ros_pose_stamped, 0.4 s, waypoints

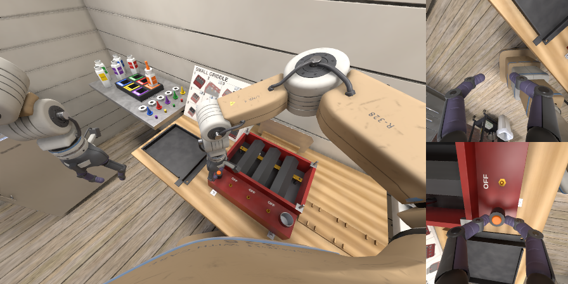R 358 -72 934, 7 -9 -99, -70 70 -11, 24, tips 0 -21 146, 0 20 146. L 331 271 1050, 0 0 -100, -1 -100 0, 45, tips 0 31 146, 0 -30 147. Base. Camera 95 -8 1456, 63 -10 -77, -15 -99 0
right_pose: {position: {x: 0.3579, y: -0.0724, z: 0.9336}, orientation: {x: -0.381, y: 0.923, z: -0.055, w: 0.014}}
right_gripper: {position: 0.0237}
right_thumb: {thumb_x: 0.0000, thumb_y: -0.0207, thumb_z: 0.1456}
right_index: {index_x: 0.0000, index_y: 0.0195, index_z: 0.1456}
left_pose: {position: {x: 0.3308, y: 0.2709, z: 1.0501}, orientation: {x: -1.000, y: 0.003, z: 0.000, w: 0.001}}
left_gripper: {position: 0.0451}
left_thumb: {thumb_x: 0.0000, thumb_y: 0.0313, thumb_z: 0.1459}
left_index: {index_x: 0.0000, index_y: -0.0304, index_z: 0.1467}
base: {forward: 0.0000, left: 0.0000, turn_left: 0.000}

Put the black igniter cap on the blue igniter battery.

right_pose: {position: {x: 0.3551, y: -0.0759, z: 0.9342}, orientation: {x: 0.076, y: 0.996, z: -0.054, w: -0.016}}
right_gripper: {position: 0.0091}
right_thumb: {thumb_x: 0.0000, thumb_y: 0.0012, thumb_z: 0.1363}
right_index: {index_x: 0.0000, index_y: -0.0092, index_z: 0.1322}
left_pose: {position: {x: 0.3303, y: 0.2698, z: 1.0510}, orientation: {x: -1.000, y: -0.001, z: -0.001, w: -0.001}}
left_gripper: {position: 0.0455}
left_thumb: {thumb_x: 0.0000, thumb_y: 0.0314, thumb_z: 0.1459}
left_index: {index_x: 0.0000, index_y: -0.0309, index_z: 0.1466}
base: {forward: -0.0003, left: 0.0001, turn_left: -0.001}
